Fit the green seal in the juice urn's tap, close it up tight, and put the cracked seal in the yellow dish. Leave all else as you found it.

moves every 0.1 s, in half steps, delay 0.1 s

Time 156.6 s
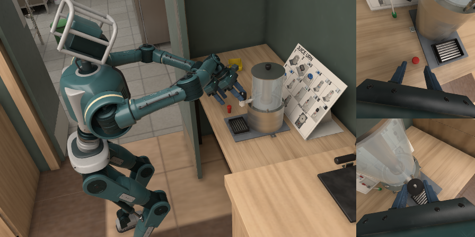C537 R550714560564575482473500404039e492657497 L532742594553582481467500406045e438688642

R499502508503392503500
R497502507501398503500e494502396
R497502507501408503500e489500421
R495502506501422503500
R496502505502432501500
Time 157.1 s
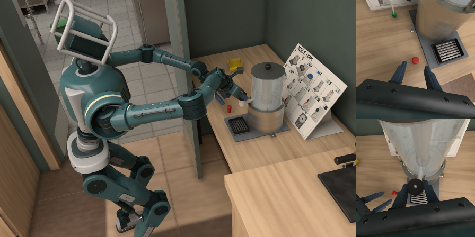C537 R550714561556575534553500415039e491657475 L532742594553582481467500406045e438688642

R496502505502436501500
R495502506502438501500
R496502505500436500500
R494500504500450500500
hold
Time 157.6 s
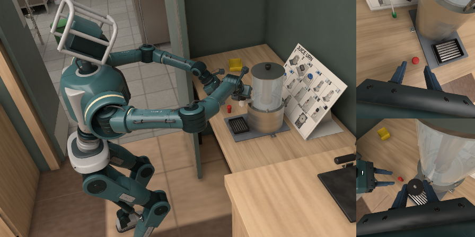C537 R550714561527575560591500458039e490665469 L532742594553582481467500406045e438688642

hold
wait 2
R497498503
R497494503
R498492504
R498490504
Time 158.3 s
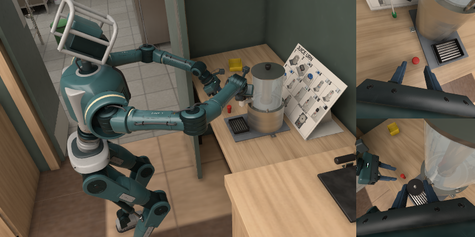C537 R549713561522575563595500468039e490667469 L532742594553582481467500406045e438688642

hold
hold
hold
hold
R500484500 L506482483500500500485
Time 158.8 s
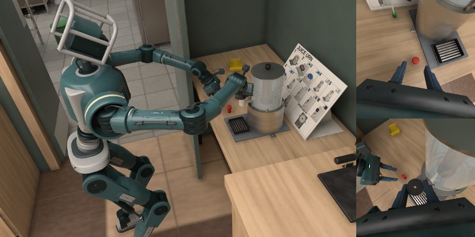C537 R549712562521575563595500468039e491666470 L532742594553582481467500406045e438688642

R501466498 L514458464
R502444490500502500500 L521430444500502500500
R504438476499508502500 L527416431
R512452440500526500500 L531406422500502500500
R520478402500542500500 L530406419500504500500e540448435
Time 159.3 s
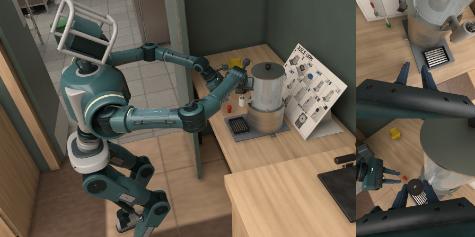C537 R550702560522575562594500466039e490662468 L536730584553582480466500406030e443682635

R524496382500548500500 L529406421e535446430
R524498383499548502500 L530408424500502500500e532448424
R518500405499538502500 L522428440500502500500e523460434
R512500433498528499500 L516448459
R507502466498514499500 L510472478
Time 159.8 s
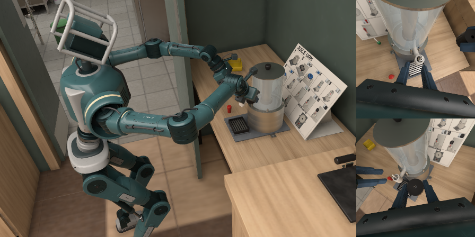C537 R554699533544575549574501433039e481658450 L543707564552583479463500407030e452669617

L505486489
L502496496500502500500
hold
L502500501
hold
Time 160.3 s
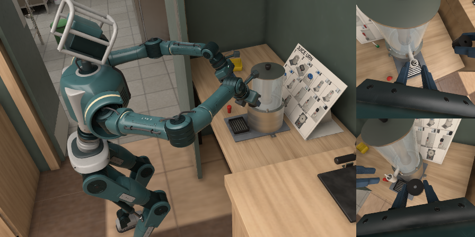C537 R555699528547575546570500428039e480658447 L544703560552583479462500407030e453667613

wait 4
L498502499
hold
hold
L499500502
hold
